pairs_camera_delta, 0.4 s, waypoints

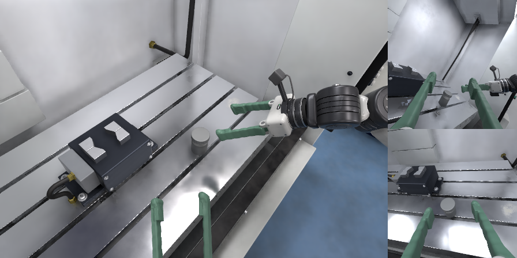R 96 -20 649, -75 8 66, 45 -68 59, 88. L -25 139 457, -7 -89 44, 96 -18 -22, 75. Camera 630, 5 -64 -77

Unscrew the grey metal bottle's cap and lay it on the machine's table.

R: position x=-19 y=+25 z=+8 rotation rx=-0.5 ry=+0.8 rz=+0.0 | L: position x=+15 y=+3 z=+6 rotation rx=+1.9 ry=+0.2 rz=+2.5
